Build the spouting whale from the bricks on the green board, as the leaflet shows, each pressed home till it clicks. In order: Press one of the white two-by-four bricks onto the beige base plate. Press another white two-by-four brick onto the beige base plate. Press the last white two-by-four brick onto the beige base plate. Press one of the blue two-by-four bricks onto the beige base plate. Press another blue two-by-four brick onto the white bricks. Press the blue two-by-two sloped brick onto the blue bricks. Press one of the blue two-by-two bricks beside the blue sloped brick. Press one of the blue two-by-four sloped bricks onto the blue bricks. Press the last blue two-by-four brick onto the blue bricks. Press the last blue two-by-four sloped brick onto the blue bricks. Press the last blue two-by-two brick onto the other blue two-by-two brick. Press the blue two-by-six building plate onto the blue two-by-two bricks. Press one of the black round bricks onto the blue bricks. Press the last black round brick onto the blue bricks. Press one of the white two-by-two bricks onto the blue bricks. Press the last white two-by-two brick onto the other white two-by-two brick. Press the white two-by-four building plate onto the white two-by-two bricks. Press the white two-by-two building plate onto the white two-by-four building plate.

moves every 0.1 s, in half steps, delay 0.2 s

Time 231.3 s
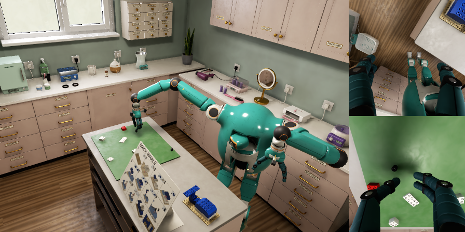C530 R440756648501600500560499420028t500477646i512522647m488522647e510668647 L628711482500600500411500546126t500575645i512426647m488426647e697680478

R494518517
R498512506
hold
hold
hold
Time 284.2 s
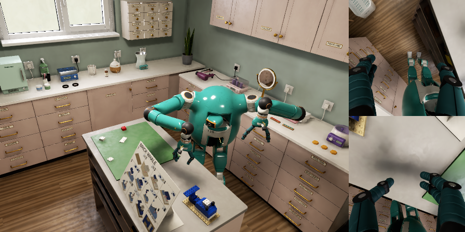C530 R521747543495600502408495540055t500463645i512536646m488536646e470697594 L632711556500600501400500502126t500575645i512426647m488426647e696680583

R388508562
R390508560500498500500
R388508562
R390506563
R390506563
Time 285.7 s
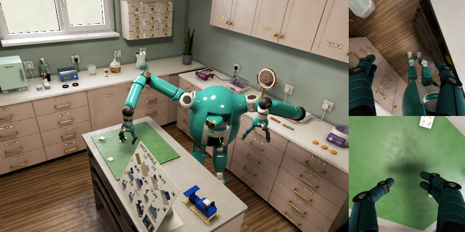C530 R434753593496600501408495538055t500463645i512536646m488536646e457662657 L632711556500600501400500502126t500575645i512426647m488426647e696680583

R388508562500498500500
R390506560
R392508560
R399510556
R418512546
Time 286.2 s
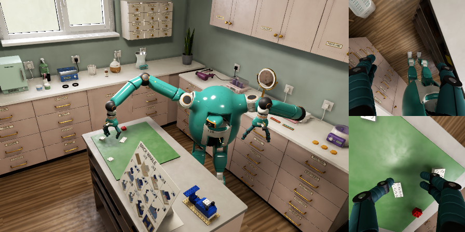C530 R403755610496600501407496538055t500463645i512536646m488536646e455667655 L632711556500600501400500502126t500575645i512426647m488426647e696680583

R443516531
R466518518
R485518507
R493512504
hold
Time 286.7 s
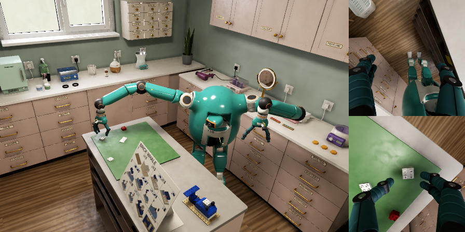C530 R382758622496600501407496537055t500463645i512536646m488536646e450678648 L632711556500600501400500502126t500575645i512426647m488426647e696680583

hold
hold
hold
R499526499t500508500i500492500m500492500
R499550499t500512500i500488500m500488500
R499548499t500512500i500488500
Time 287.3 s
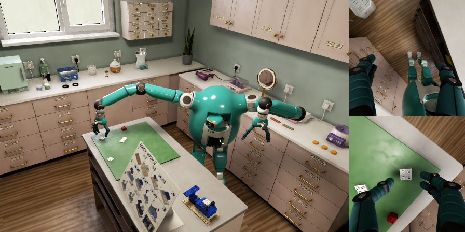C530 R381760623496600502407496537055t500463645i512536646m488536646e450680647 L632711556500600501400500502126t500575645i512426647m488426647e696680583

R499528501t500512500i500488500m500489500
R500512500t500504500i500496500m500496500
Rt500506498i500495499m500496499
Rt500514495i500490497m500490497
R500502500t500523490i500483494m500483494
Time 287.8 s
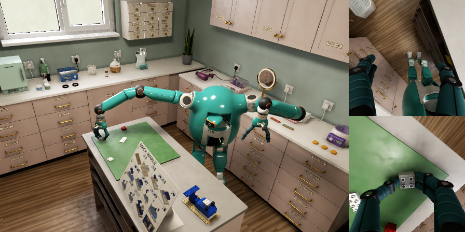C530 R381769623496600502407496537029t500477645i512523647m488523646e449684645 L632711556500600501400500502126t500575645i512426647m488426647e696680583

Ri500482493m500483494
Rt500523490i500481493m500482494
hold
hold
R500484500m500482494
R500466500
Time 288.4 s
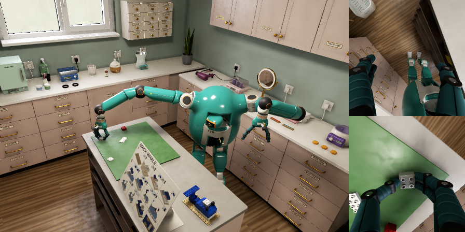C530 R381770623496600502407496537026t500479644i512522646m488522646e449684645 L632711556500600501400500502126t500575645i512426647m488426647e696680583

R500448500
R501438499
R500428500
R500426500
R500436500
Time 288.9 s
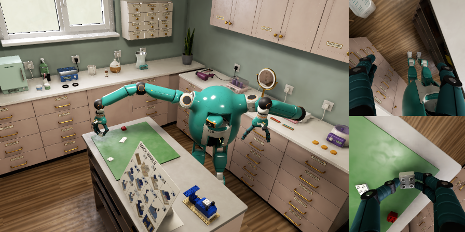C530 R381757623496600502407495537026t500479644i512522646m488522646e450679647 L632711556500600501400500502126t500575645i512426647m488426647e696680583

R500450500
R499474499
hold
R501502499
hold
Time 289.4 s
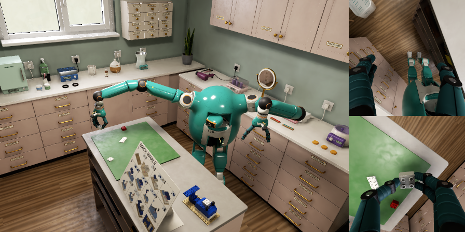C530 R380744623496600502407495537026t500479644i512522646m488522646e452674649 L632711556500600501400500502126t500575645i512426647m488426647e696680583

hold
B501501500
B508505505
B520513512
R503498494 B533522519
B540527523
